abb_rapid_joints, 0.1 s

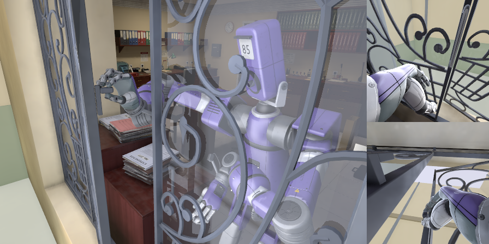R joints -47 135 58 101 -50 -58 163, 590 -106 1498, 85 51 11, -4 -14 99, 12, tips 15 33 125, 21 59 126, 4 61 126, -12 51 122. L joints 79 19 -100 136 17 -113 156, 344 -34 1040, 36 -45 -82, -79 -62 0, 44, tips 15 -18 124, 21 -76 125, 4 -76 125, -13 -76 122. Torso joints 528. Camera 821 429 1623, -62 -70 -35, -75 66 2
T_ROB_R: MoveAbsJ [-46.8,135.3,57.6,101.0,-50.2,-57.6,162.5], vmax, fine, tool0;
T_ROB_R: g_MoveTo 12.5;
T_ROB_R: Set_thumb [14.7,32.7,124.7];
T_ROB_R: Set_index [21.1,59.0,125.8];
T_ROB_R: Set_middle [4.0,61.4,125.5];
T_ROB_R: Set_ring [-12.5,51.5,122.0];
T_ROB_L: MoveAbsJ [78.6,19.1,-99.6,135.9,17.1,-113.5,156.2], vmax, fine, tool0;
T_ROB_L: g_MoveTo 43.7;
T_ROB_L: Set_thumb [14.9,-17.6,124.2];
T_ROB_L: Set_index [21.5,-76.4,125.1];
T_ROB_L: Set_middle [4.1,-76.3,125.3];
T_ROB_L: Set_ring [-12.5,-76.4,121.7];
Set_torso [528.3];

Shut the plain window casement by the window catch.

T_ROB_R: MoveAbsJ [-46.9,135.4,57.6,100.7,-50.3,-57.5,162.8], vmax, fine, tool0;
T_ROB_R: g_MoveTo 0.0;
T_ROB_R: Set_thumb [16.7,51.7,117.7];
T_ROB_R: Set_index [20.1,49.0,121.8];
T_ROB_R: Set_middle [4.0,55.4,123.5];
T_ROB_R: Set_ring [-12.5,54.4,122.1];
T_ROB_L: MoveAbsJ [77.3,18.9,-101.5,135.7,15.2,-113.4,157.1], vmax, fine, tool0;
T_ROB_L: g_MoveTo 43.8;
T_ROB_L: Set_thumb [15.0,-17.7,124.2];
T_ROB_L: Set_index [21.7,-76.8,125.7];
T_ROB_L: Set_middle [4.1,-75.8,125.5];
T_ROB_L: Set_ring [-12.5,-76.5,121.7];
